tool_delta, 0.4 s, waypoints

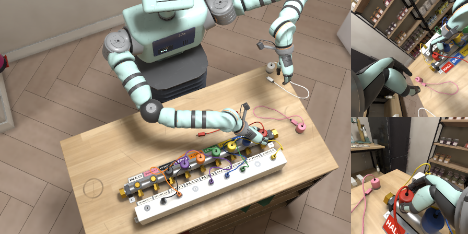R 290 1464 541, 49 79 36, 59 -1 -81, 28, tips 12 17 104, 20 57 105, 5 58 105. L 348 1295 705, 0 100 0, -37 0 93, 20, tips 12 -17 105, 13 -61 106, 5 -36 62. Base. Camera 1572, -4 92 39, 100 4 0

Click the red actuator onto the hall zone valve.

R493500509500499500485t503528491i499486495m501488495 L500501500500500500501t500500500i500500500m500500499 B500500500
